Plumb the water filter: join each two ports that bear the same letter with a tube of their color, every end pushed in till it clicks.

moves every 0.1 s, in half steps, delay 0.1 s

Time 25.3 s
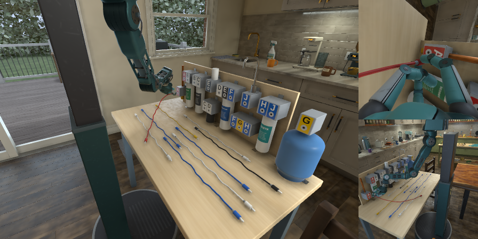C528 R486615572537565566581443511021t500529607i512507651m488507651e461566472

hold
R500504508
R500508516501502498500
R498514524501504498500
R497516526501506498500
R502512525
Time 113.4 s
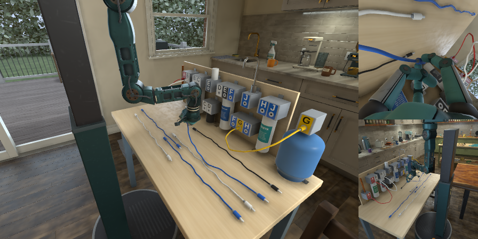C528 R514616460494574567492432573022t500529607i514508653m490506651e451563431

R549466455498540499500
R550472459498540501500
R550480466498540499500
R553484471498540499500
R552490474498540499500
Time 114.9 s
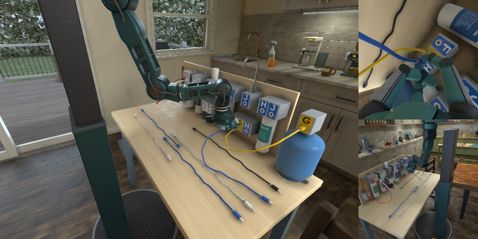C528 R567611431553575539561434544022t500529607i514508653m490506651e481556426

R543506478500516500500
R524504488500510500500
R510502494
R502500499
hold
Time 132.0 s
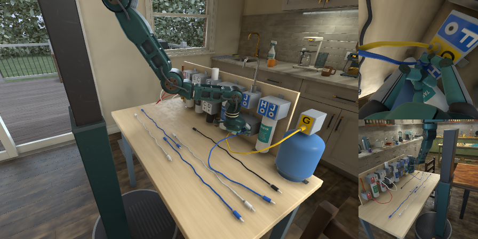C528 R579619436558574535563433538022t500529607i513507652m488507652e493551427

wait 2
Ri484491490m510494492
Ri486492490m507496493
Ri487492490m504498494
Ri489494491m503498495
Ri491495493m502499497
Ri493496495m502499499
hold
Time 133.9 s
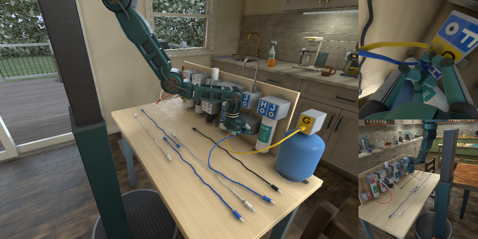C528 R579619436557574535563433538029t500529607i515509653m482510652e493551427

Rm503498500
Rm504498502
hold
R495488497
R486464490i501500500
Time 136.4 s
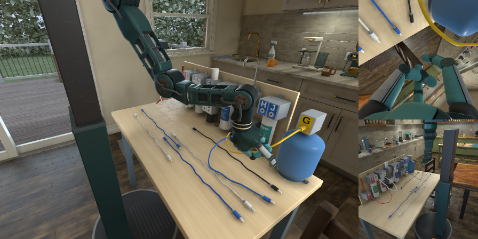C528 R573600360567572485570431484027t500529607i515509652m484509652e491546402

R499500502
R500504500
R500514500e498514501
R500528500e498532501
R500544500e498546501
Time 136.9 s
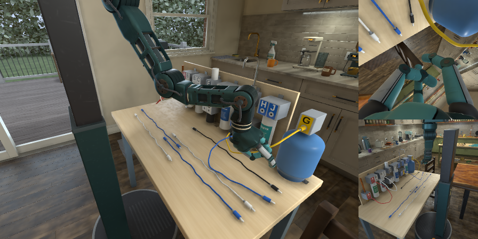C528 R573602360567572484570431484027t500529607i515509652m484509652e491549403

R500552500e498548499
R500558500e500546500
R500552500e498546501
R500548500e499546502
R500544500e499546502
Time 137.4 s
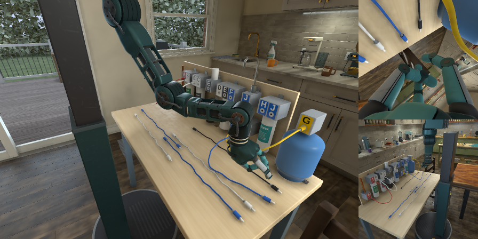C528 R573615360568572484570431484027t500529607i515509652m484509652e491561403

R500544500e499546502
R500544500e498546501
R500544500e498546501
R499540502e498546501
R499530502e498544501
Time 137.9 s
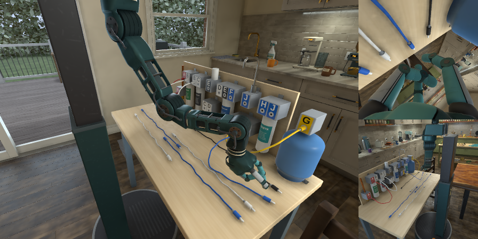C528 R573627360567572484570431484027t500529607i515509652m484509652e491573403

R500516500
hold
hold
hold
hold
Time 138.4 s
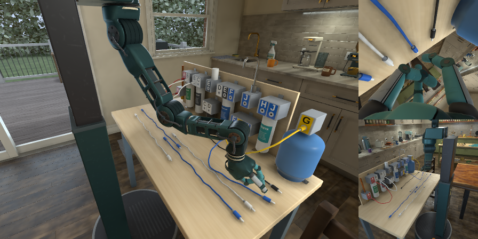C528 R573630360567572485570431484027t500529607i515509652m484509652e491576402

hold
hold
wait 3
R506508500500508500500
R515518500500516500500
R522528502500524500500
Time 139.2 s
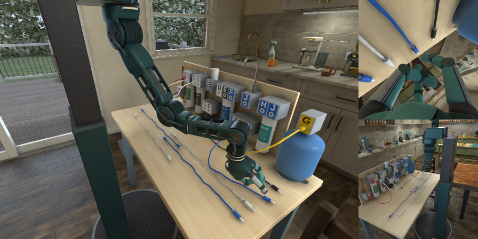C528 R574632360566572481569431480027t500529607i515509652m484509652e493575403

R523532500498526499500
R521538499498522499500
R515542498500516500500
R511538499
R504532499
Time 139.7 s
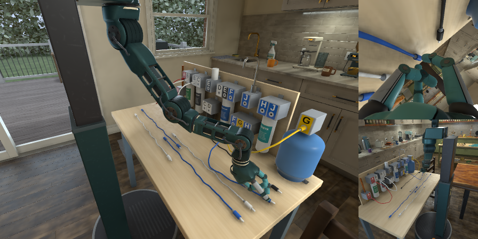C528 R579642359563572470565431469027t500529607i515509652m484509652e499571403

R502518501
R500506500
hold
Ri500500501
hold
Rm501499501
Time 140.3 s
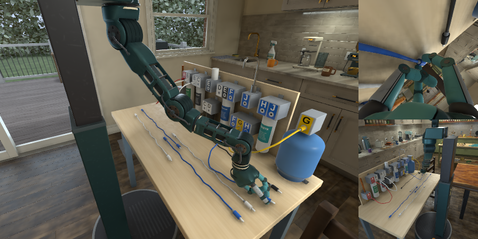C528 R579644359563572470565431469027t500529607i515509652m484509652e500570402

R500502500m518490492
Ri482490491m519489490
Ri478487487m524486484
Rm523487482
hold
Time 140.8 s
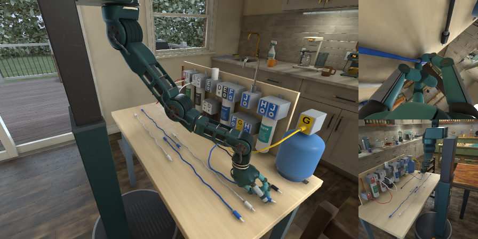C528 R579643359563572470565430469022t500529607i515509653m490506651e500570402

hold
hold
hold
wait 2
R480490491
R459474483500498500500
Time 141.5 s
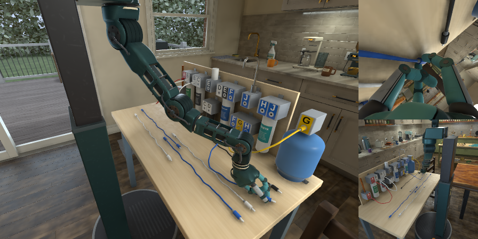C528 R578643359563572470565431469022t500529607i515509653m491505651e498571402

R449452489496490499500
R447440507494482500500
R451438520491476502500
R458442526491474502500
R469454523493478502500
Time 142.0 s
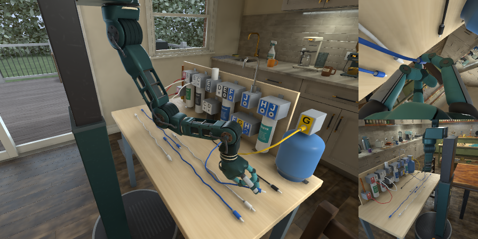C528 R565629361566571477569430483022t500529607i515509653m491505651e485581407

R477466517496484501500
R487482509
R495492503498496499500
hold
hold
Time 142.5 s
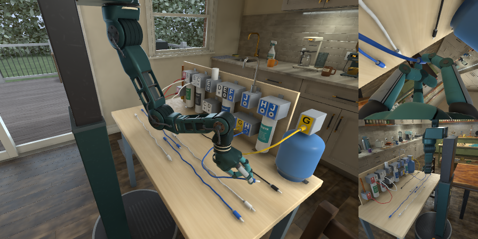C528 R562624363568571480571430491011t500529607i509505650m498501646e482583409

hold
hold
R501500498
hold
R501500498
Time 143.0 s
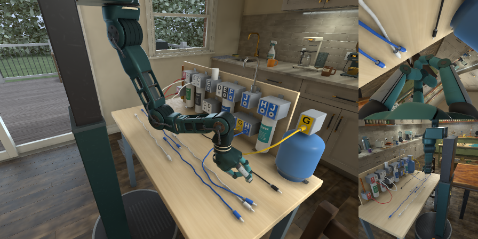C528 R562624363568571480571430491010t500529607i509505650m499501645e482583408

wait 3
Ri507504503m485508508
hold
Rm486508507
hold
hold
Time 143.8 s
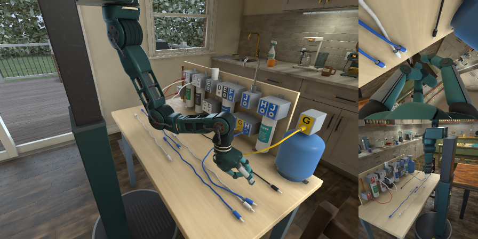C528 R562624363568571480571430491025t500529607i515509653m486508652e482583408

hold
hold
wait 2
R497506497502510501500
R493512494504520499500
R492516492506530500500
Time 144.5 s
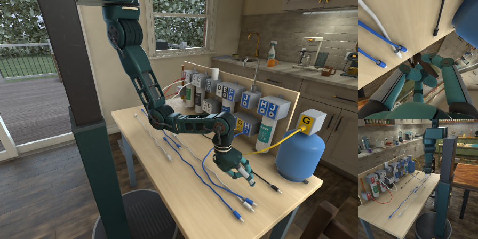C528 R562625362566571476570430485027t500529607i515509653m484509653e482583409

R490516491507534498500
R492516492507534498500
R492516492507530498500
R496512491504522499500
R496508493502516499500
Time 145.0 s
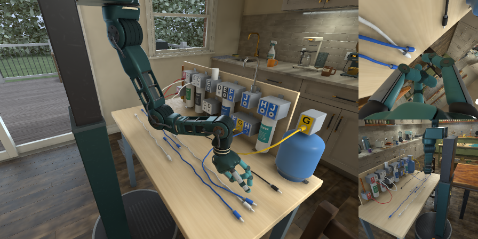C528 R560629359559572463562430463027t500529607i515509653m484509653e481583409

R499504498502510501500
R498502499
hold
hold
R500500500
R502504501
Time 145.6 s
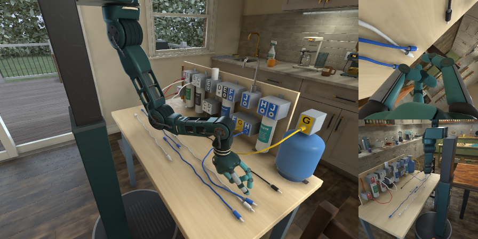C528 R559630359557572461560431460027t500529607i515509653m484509653e482583409

R510522501505500505500
R518542503508500510500
R518548501506500510500
R512544501
R509532504501500502500
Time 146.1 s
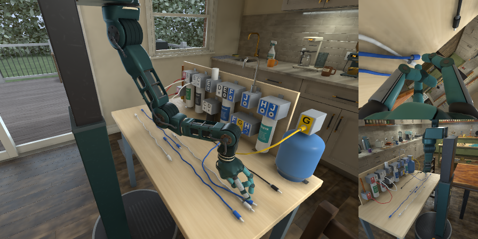C528 R563640359553577464564436457027t500529607i515509653m484509653e487580407

R506522510
R504516507
R502518507m502499499
Rm505497498
Rm508495497
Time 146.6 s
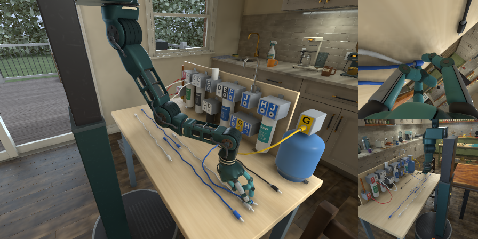C528 R563642360553576463564435458029t500529607i515509653m481511653e488579407

Rm512493497
Rm515492496
Rm509495497
Ri488493497m515491494
Ri478487488m523487484
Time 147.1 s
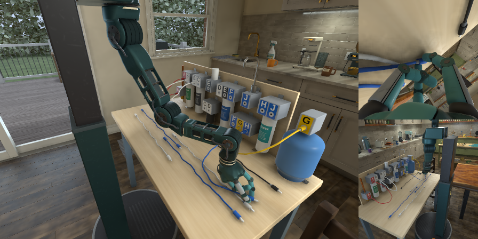C528 R564643360553577464564436458024t500529607i516509653m489506652e488579407

hold
hold
Rm519489486
Ri479488487
hold
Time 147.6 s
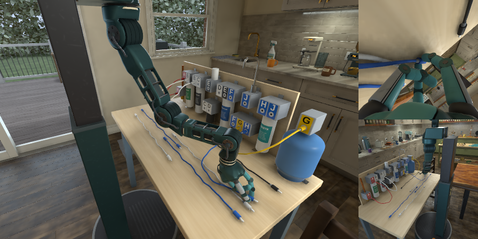C528 R564643360553577464564436458021t500529607i515509654m491505651e488579407

hold
Rm518489487
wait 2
R487484495
R476464490500498500500
R473448491500492500500
R471446499498486499500
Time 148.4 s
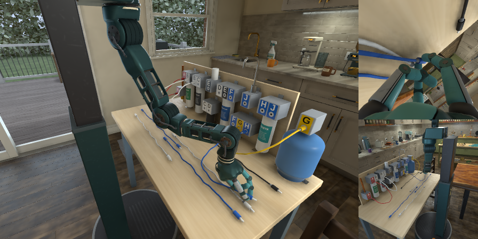C528 R560637359554577466565436459021t500529607i515509654m491505651e485581407

R477454502498484499500
R482468504498486501500
R492482500
hold
R500498500500500500500
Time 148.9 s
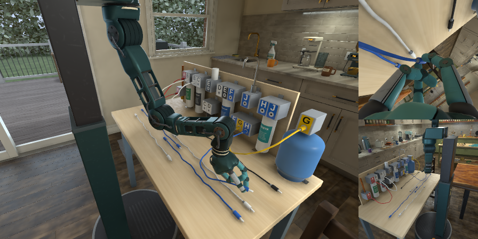C528 R556630359556577470569436466021t500529607i515509654m491505651e482583408

hold
hold
R500494500e500494500
R500482500e500482500
R500466500e500466500
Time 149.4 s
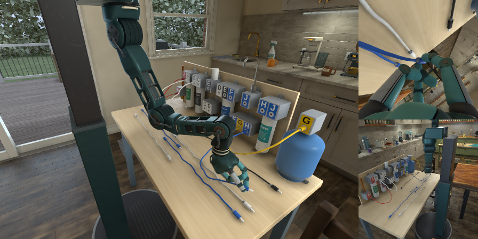C528 R557627359557577470569436466021t500529607i515509654m491505651e482581408

R500454500e500458500
R500444500e500456500
R500448500e500458500
R500456500e500458500
R500460500e500458500
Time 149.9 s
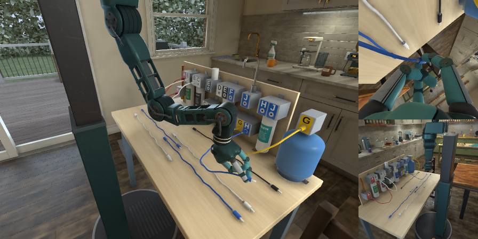C528 R556615359557577470569436466021t500529607i515509654m491505651e482570408

R500460500e498458499
R500460500e498458499
R500460500e498458501
R500458500e500458500
R500456500e500458500
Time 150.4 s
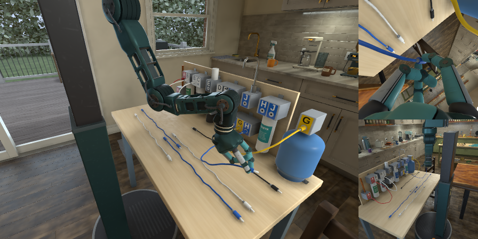C528 R556605359557577470569436466021t500529607i515509654m491505651e482559408

R500458500e500458500
R500458500e498458501
R500464500e498458501
R500472500e498460501
hold
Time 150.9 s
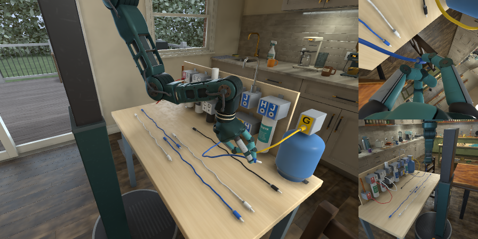C528 R557595359557577470569436466021t500529607i515509654m491505651e482549408

hold
hold
hold
hold
R507496520498490499500
R514494541494480500500
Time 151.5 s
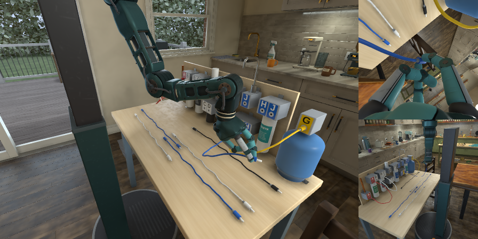C528 R557595359557577470569436466021t500529607i515509654m491505651e482548408

R520494559491472502500
R525492569491466502500
R528492574489464501500
R528492574489464501500
R527492571489464501500
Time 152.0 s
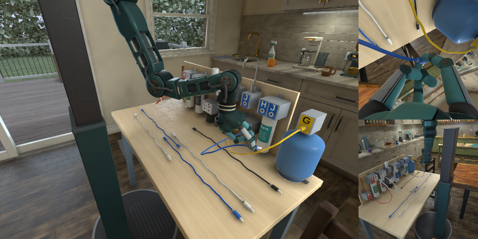C528 R563593376563575480576435492021t500529607i515509654m491505651e482550415

R529486572490462499500
R529482572488462497500
R529478570488464497500
R529476570488464497500
R530470568488464497500
